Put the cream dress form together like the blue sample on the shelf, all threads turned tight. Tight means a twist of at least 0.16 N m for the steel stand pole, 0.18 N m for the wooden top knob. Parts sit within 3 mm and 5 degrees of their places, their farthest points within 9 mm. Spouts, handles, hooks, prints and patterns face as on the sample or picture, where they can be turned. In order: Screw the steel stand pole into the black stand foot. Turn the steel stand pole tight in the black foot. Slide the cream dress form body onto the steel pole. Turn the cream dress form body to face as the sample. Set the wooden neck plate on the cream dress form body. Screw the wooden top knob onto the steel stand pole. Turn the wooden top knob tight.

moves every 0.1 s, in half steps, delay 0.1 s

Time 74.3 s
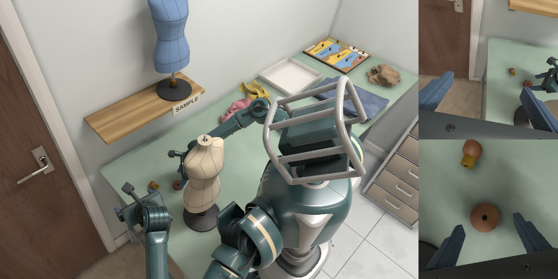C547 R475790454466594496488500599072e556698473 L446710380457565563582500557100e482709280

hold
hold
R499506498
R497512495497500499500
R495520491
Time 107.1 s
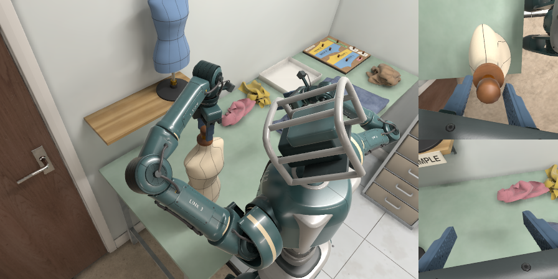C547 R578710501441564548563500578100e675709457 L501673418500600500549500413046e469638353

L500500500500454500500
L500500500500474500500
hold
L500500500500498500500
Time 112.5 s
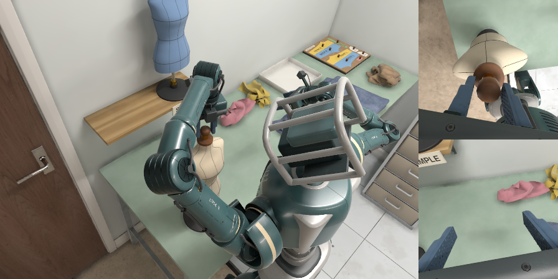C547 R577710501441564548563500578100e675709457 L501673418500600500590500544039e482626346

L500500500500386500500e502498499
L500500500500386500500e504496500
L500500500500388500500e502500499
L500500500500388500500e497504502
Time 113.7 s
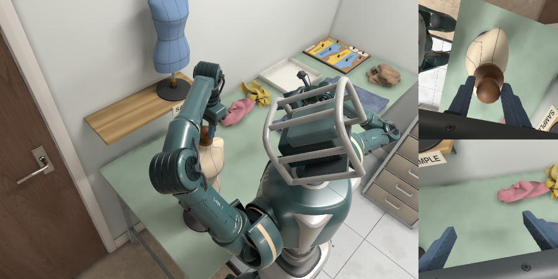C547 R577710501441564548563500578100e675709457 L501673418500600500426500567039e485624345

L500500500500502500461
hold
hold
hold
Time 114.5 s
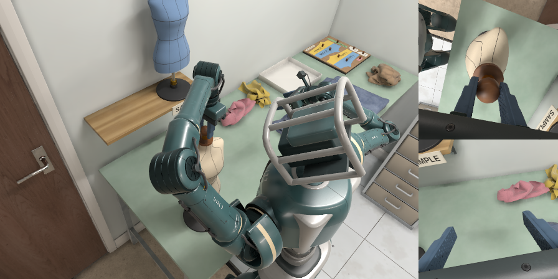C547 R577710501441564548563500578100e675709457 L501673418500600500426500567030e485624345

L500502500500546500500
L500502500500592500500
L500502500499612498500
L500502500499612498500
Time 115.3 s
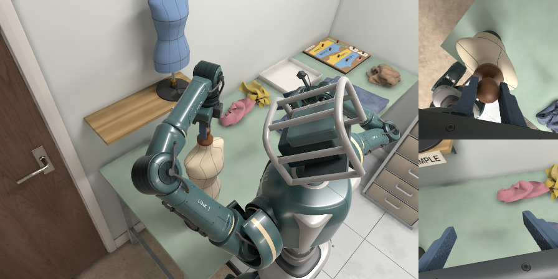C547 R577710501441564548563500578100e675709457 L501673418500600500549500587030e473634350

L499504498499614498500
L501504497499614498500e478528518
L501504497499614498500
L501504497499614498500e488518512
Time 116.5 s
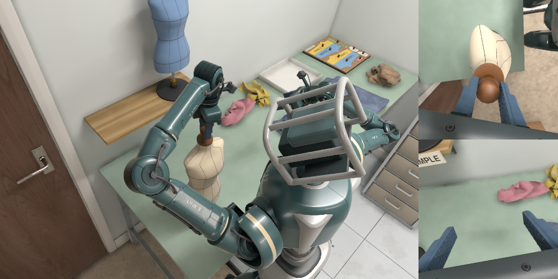C547 R578710501441564548563500578100e675709457 L501673418500600501515501401030e467642355

L499504498497614499500e500500500
L499504498497614499500e498502504
L497504499497614499500e499502503
L497504499497614499500e501500502
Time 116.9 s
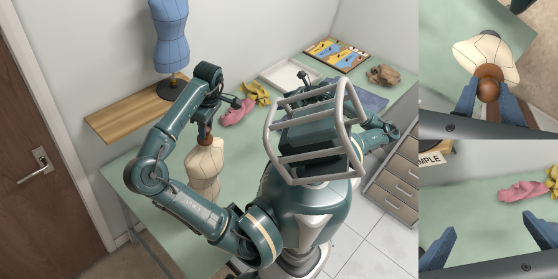C547 R577710501441564548563500578100e675709457 L501673418500600501437501422030e467642355

L499506498498612501500e501500502
L499506498498610501500e496508509
L498506501498598501500
L498504501498582501500
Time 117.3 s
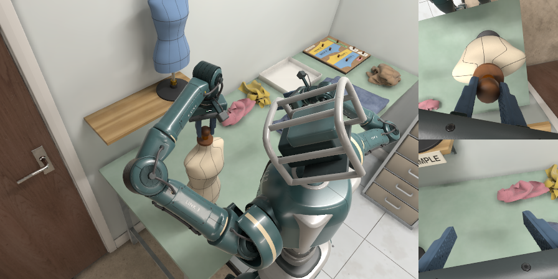C547 R578710501441564548563500578100e675710457 L501673418501600501401501489030e466644356

L498504501498562501500e492514514
L500504500498544501510
L500504500498524501509
hold
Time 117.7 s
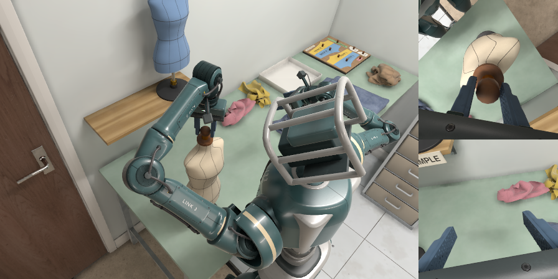C547 R577710501441564548563500578100e675709457 L501673418500600500402500522039e464646358

L500500500
hold
hold
L500500500501454502500
L500500500501408502500e514474480
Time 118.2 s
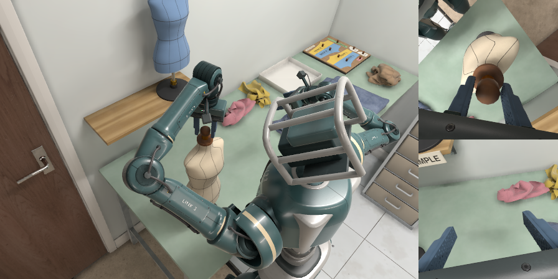C547 R577710501441564548563500578100e675709457 L501674418500600500401500511039e465646358

L502498499500388500500
L502498499500388500500e519470477
L500500500501388502500
L500498500501388502500e522470478
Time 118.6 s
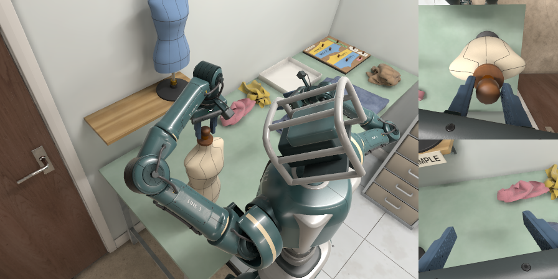C547 R577710501441564548563500578100e675709457 L501673418500600500417500444039e468641355

L500498500500388500500
L500498500500386500500e526470480
L500500500500386500500
L500500500501388502500e530470480
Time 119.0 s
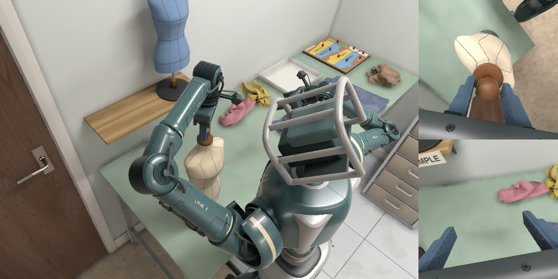C547 R577710501441564548563500578100e675709457 L501673418500600500496500400039e474633350

L500500500501388502500
L500500500501388502500e536470482
L500500500500388500500
L500500500500386500500e523482491
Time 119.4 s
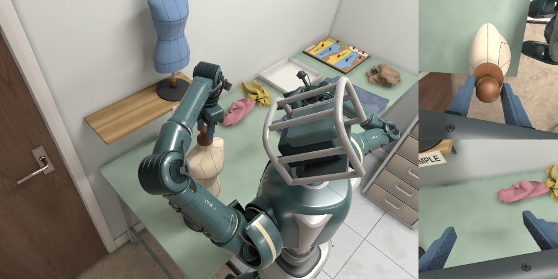C547 R577710501441564548563500578100e675709457 L501673418500600500570500429039e481627346

L500500500501386502500e506496499
L500500500499388503500e498500501
L500500500500388500500e500500500
L500500500500388500500e503498498
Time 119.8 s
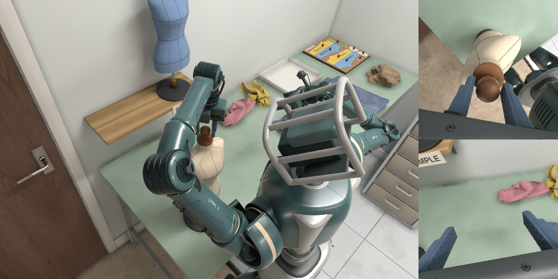C547 R577710501441564548563500578100e675709457 L501673418500600500600500492039e482627346

L500500500501388502500e502500499
L500500500499386503500e500500500
L500500500500386500500e497502502
L500500500500386500500e500500500
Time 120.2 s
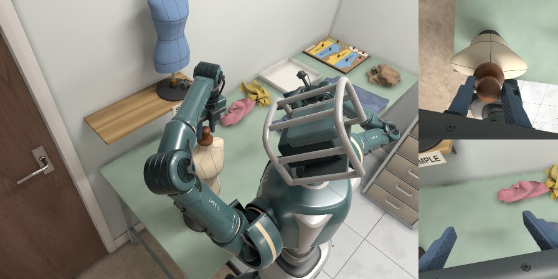C547 R577710501441564548563500578100e675710457 L501673418500600500573500568039e482626346

L500500500500388500500e502498499
L500500500498388501500e501500502
L500500500499388503500e500500500
L500500500501390502500e497502502
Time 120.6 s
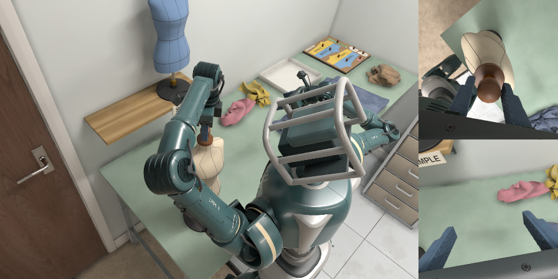C547 R577710501441564548563500578100e675709457 L501673418500600500500500600039e482626346

L500500500501402502500e499500498
L500500500500418500500
L500500500500438500500
L502500499500456500500
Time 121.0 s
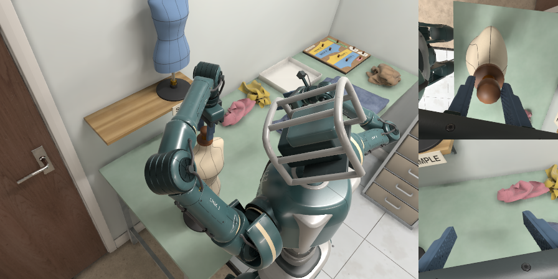C547 R577710501441564548563500578100e675709457 L501673418500600500438500579039e483626346

L500500500500476500500
hold
hold
L500500500500500500461
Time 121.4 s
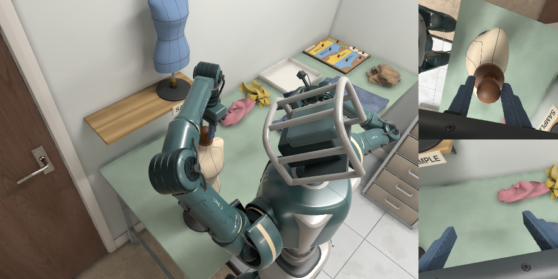C547 R577710501441564548563500578100e675709457 L501673418500600500427500568039e485624345

hold
hold
hold
hold
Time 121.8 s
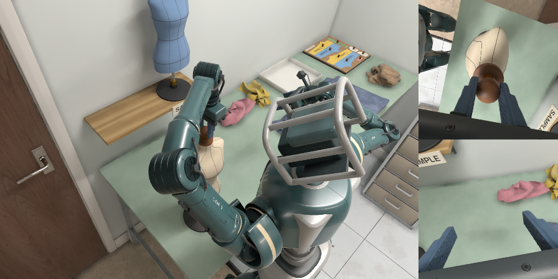C547 R577710501441564548563500578100e675709457 L501673418500600500427500568030e485624345

hold
L502500499500548500500
L502502499499594498500
L500502500499612498500
L500502500499614498500
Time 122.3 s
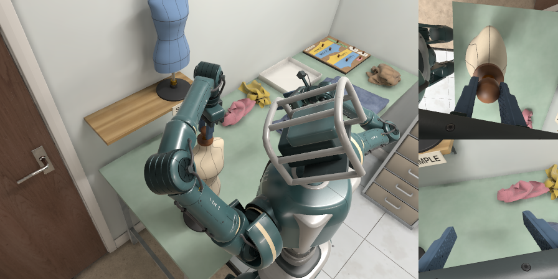C547 R577710501441564548563500578100e675709457 L501673418500600500462500592030e479629347

L502504499499614498500e468528516
L502504499499614498500
L501504497499614498500
L501504497499614498500
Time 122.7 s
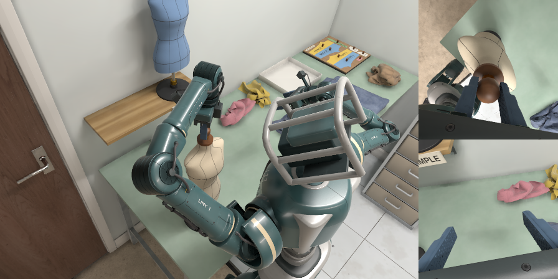C547 R577710501441564548563500578100e675709457 L501673418500600501533500594030e474633349

L502504499499614498500e476530519
L502504499499614498500
L502504499499614498500
L501504497499616498500e486520513
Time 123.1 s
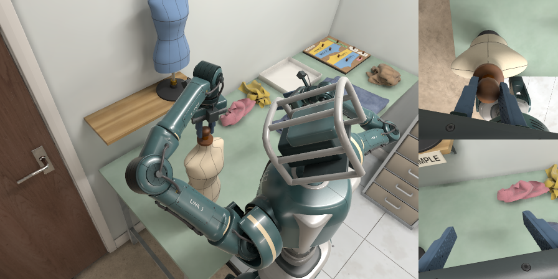C547 R577710501441564548563500578100e675710457 L501673418500600500595500530030e468641355

L501504497499616498500e495506503
L501504497499614498500e500500500
L501504497497614499500e500500500
L501504497497614499500e498502501
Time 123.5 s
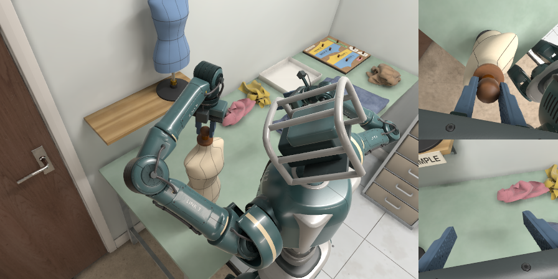C547 R578710501441564548563500578100e675709457 L501673418500600501591501459030e467642355

L501504497497614499500e498500501
L499504498497614499500e500500500
L499504498497614499500e498504504
L499504498497614499500e499502503
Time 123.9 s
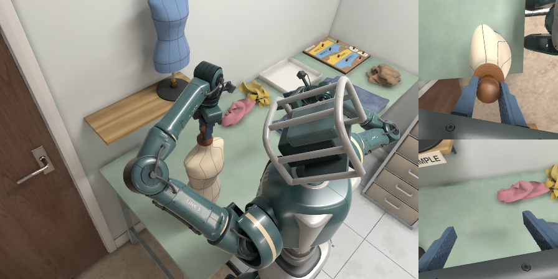C547 R578710501441564548563500578100e675709457 L501673418500600501521501402030e467642355

L499504498497614499500e502498499
L501504497497614499500e501502502
L499504498497614499500e501500502
L499504498496616500500e499502505
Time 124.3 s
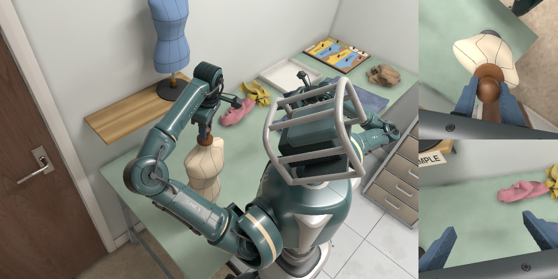C547 R578710501441564548563500578100e675710457 L501673418500600502451501413030e467642355

L499504498497616499500e499502505
L500504500498612501500
L500504500498598501500e490518515
L500504500498582501500
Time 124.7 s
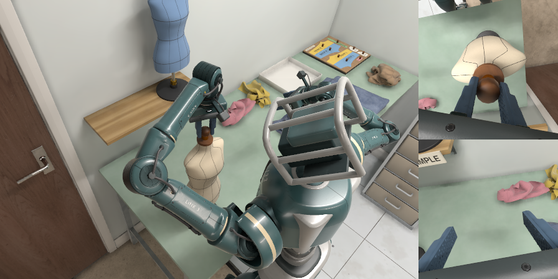C547 R578710501441564548563500578100e675709457 L501673418501600501403501478030e466644356

L500504500498562501500
L500504500498544501510
L500504500498524501509
hold
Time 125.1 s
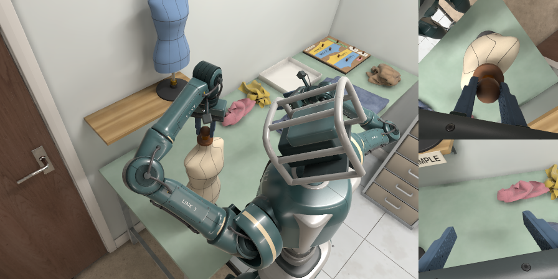C547 R577710501441564548563500578100e675709457 L501674418500600500404500527039e464648359

hold
hold
hold
L500500500500454500500e508484486
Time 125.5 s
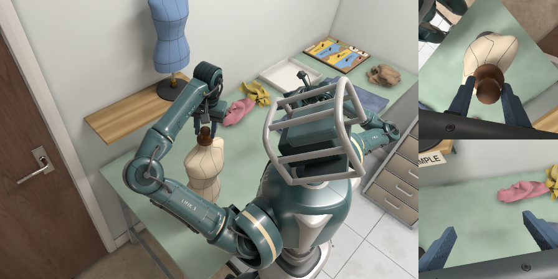C547 R577710501441564548563500578100e675709457 L501674418500600500404500528039e464647359

L500500500501410502500
L501498497501388502500e517468474
L502498499501388502500
L500498500500388500500e519470477
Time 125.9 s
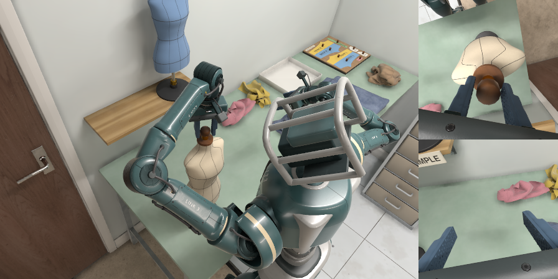C547 R577710501441564548563500578100e675709457 L501674418500600500409500458039e467641355

L500500500500388500500
L500498500501386502500e523470480
L500498500501386502500
L500498500501388502500e527470479
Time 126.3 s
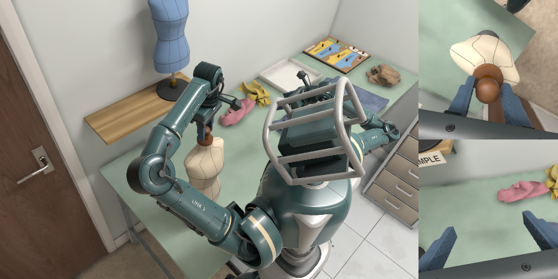C547 R577710501441564548563500578100e675709457 L501673418500600500460500408039e471637352

L500500500500388500500
L500500500500386500500e531470482
L500500500501386502500
L500500500501388502500e537470483
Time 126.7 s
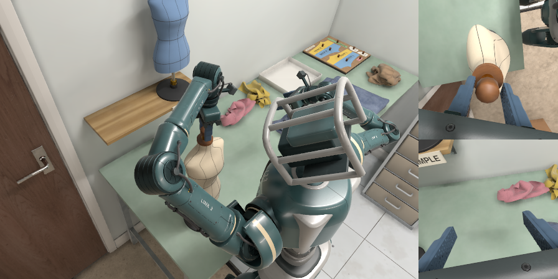C547 R577710501441564548563500578100e675709457 L501673418500600500550500413039e478629347

L500500500501388502500e528478488
L500500500501388502500e509494495
L500500500500388500500e500500500
L498502501500388500500e500500500
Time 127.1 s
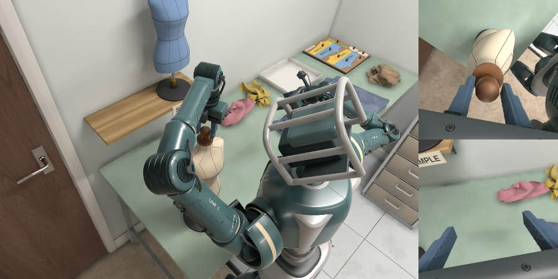C547 R578710501441564548563500578100e675709457 L501673418500600500594500467039e482627346

L500500500501386502500e500498500
L502500499501386502500e500500500
L500500500500388500500e504498500
L498500501500388500500e501500502
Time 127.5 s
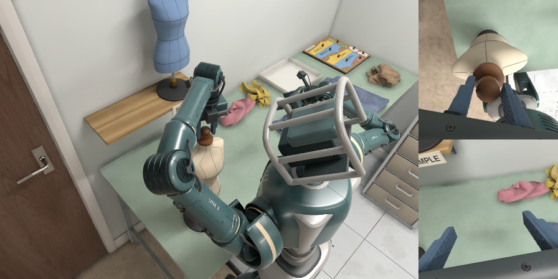C547 R577710501441564548563500578100e675709457 L501673418500600500588500547039e482626346

L500500500500388500500e498500501
L500500500500386500500e497502502
L500500500498386501500e499502503
L500500500498388501500e503498501
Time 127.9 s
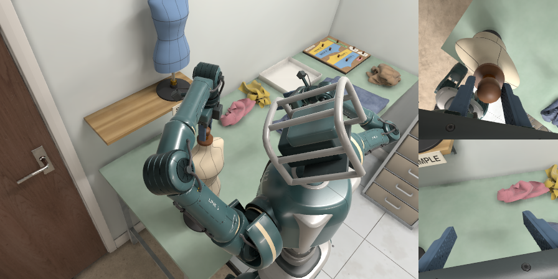C547 R577710501441564548563500578100e675709457 L501673418500600500526500597039e482626346

L500500500499390503500e502498499
L500500500501402502500e496504500
L500500500500418500500
L500500500500438500500
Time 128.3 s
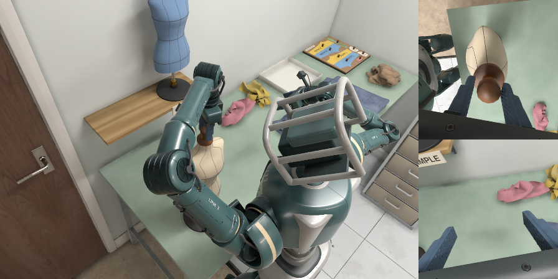C547 R578710501441564548563500578100e675709457 L501673418500600500454500589039e482627346

L502500499500456500500
L502500499500476500500
hold
hold
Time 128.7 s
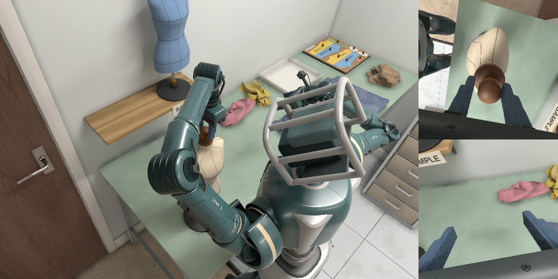C547 R578710501441564548563500578100e675710457 L501673418500600500431500572039e484625345

L500500500500502500461
hold
hold
hold
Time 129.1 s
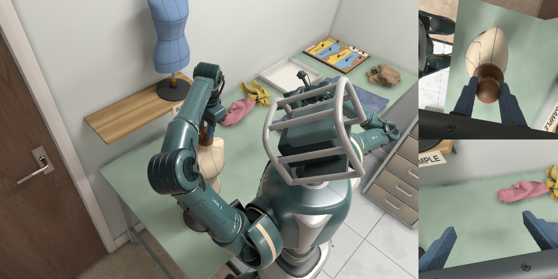C547 R577710501441564548563500578100e675710457 L501673418500600500431500573031e484625345

hold
hold
L500500500500544500500
L500502500500590500500
L500502500500610500500
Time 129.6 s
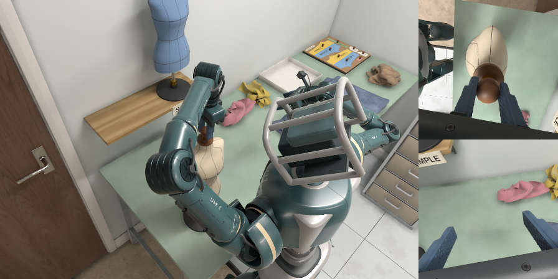C547 R577710501441564548563500578100e675710457 L501673418500600500448500586030e483626346

L502502499499610498500
L502502499499612498500
L501504497499612498500e470528515
L501504497499612498500
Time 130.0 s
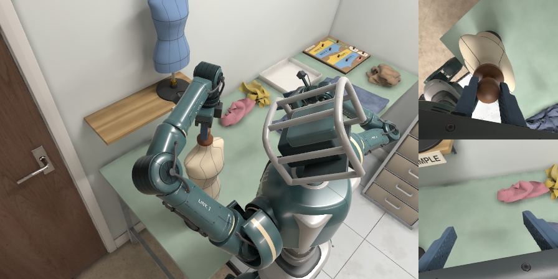C547 R577710501441564548563500578100e675710457 L501673418499600500526500596030e475632349

L502504499499612498500
L502506499499612498500
L502506499499610498500e478528518
L501506497499610498500
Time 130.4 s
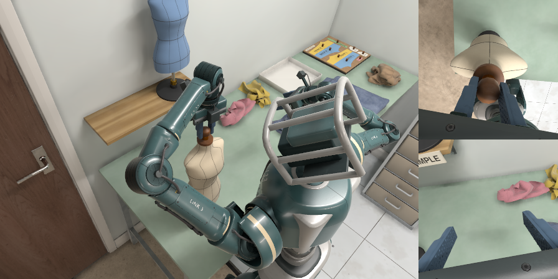C547 R577710501441564548563500578100e675709457 L501674418499600501588500547030e469639353

L501508497499612498500e488520512
L499508498496612498500e492514507
L502508499497612499500e498504504
L501508497497612499500e497504502
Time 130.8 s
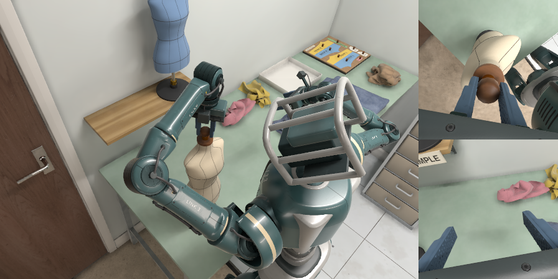C547 R578710501441564548563500578100e675710457 L501674418499600501595501469030e467642355

L499508498496612498500e497504502
L499508498496612498500e498504501
L501508497497612499500e498502501
L501508497496612498500e500500500
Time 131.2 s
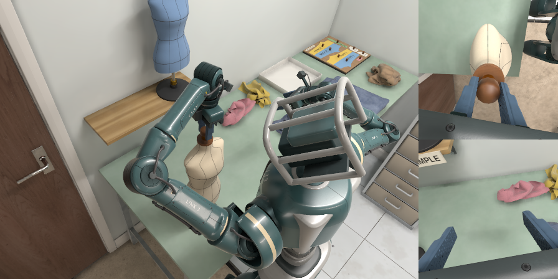C547 R578710501441564548563500578100e675710457 L501674418499600501533501406030e466643355

L499508498496610498500e500500500
L499508498497602499500e499504503
L499508498497592499500e499502503
L499508498496582500500e501500502
